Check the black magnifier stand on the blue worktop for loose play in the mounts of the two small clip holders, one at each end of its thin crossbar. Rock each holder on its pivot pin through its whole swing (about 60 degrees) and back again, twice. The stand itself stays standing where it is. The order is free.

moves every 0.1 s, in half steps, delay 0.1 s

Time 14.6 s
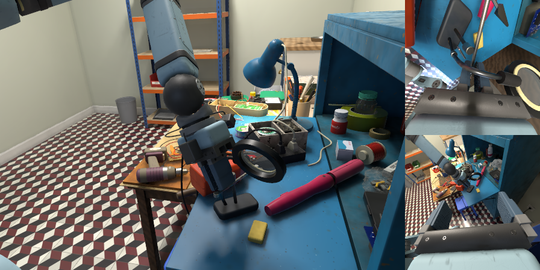C525 R464510269558526577580501440094e397572180 L505578351536587467565451442011e463470435

L486502509502428510500e518494473
L485500508502424510500e523490460
L483500507501424507500e524496463
L485500503500432504500
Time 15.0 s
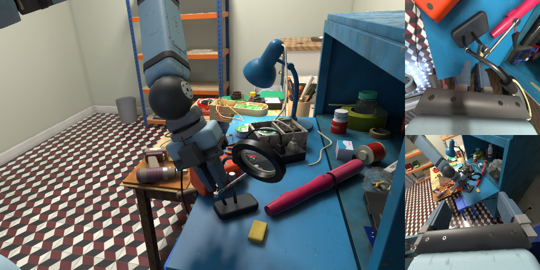C525 R464510269558526577580501440094e397572180 L502578353542590488588456483011e467468429

L486500502500442504500
L488502501500458504500
L494500499499474502500
L496500500500488500500
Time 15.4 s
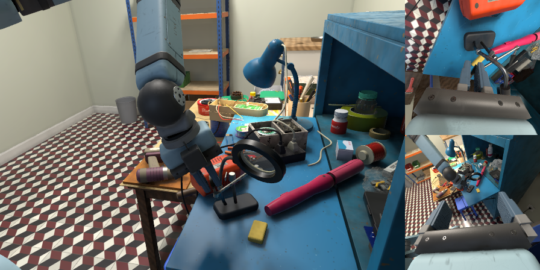C525 R464510269558526577580501440094e397572180 L499578353540591506588459523012e471469424

hold
hold
L500502500
L500502500500502500500
L500500500500508500500
